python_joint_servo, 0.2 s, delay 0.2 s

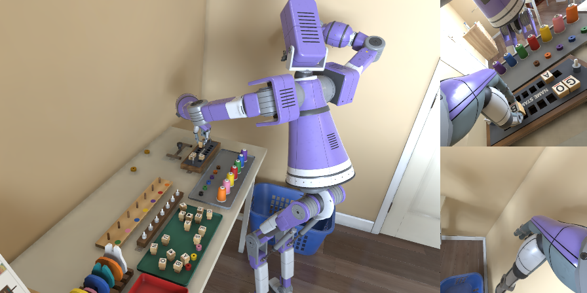R joints 23 114 18 111 102 -64 29, 452 -355 441, 0 0 -100, 100 0 0, 96, tips 15 -12 123, 21 106 124, 4 106 125, -13 107 122. L joints 85 29 -72 54 -80 99 58, 486 181 67, 0 0 -100, 83 56 0, 9, tips 16 -29 124, 17 -60 125, 6 -45 62, -10 -43 56. Torso joints 463. Base. Camera -760 1061 893, 68 -55 -48, -59 -80 8
right.servo_j([0.399, 1.996, 0.308, 1.932, 1.784, -1.114, 0.508])
right.gripper.move(0.096)
right.move_thumb(0.015, -0.012, 0.123)
right.move_index(0.021, 0.106, 0.124)
right.move_middle(0.004, 0.106, 0.125)
right.move_ring(-0.013, 0.107, 0.122)
left.servo_j([1.483, 0.501, -1.265, 0.951, -1.396, 1.732, 1.014])
left.gripper.move(0.009)
left.move_thumb(0.016, -0.029, 0.124)
left.move_index(0.017, -0.060, 0.125)
left.move_middle(0.006, -0.045, 0.062)
left.move_ring(-0.010, -0.043, 0.056)
torso.move(0.463)
base.move(0.000, 0.000, 0.000)

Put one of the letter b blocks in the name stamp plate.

left.servo_j([1.480, 0.502, -1.263, 0.947, -1.396, 1.723, 1.021])
left.gripper.move(0.000)
left.move_thumb(0.018, -0.046, 0.119)
left.move_index(0.018, -0.045, 0.120)
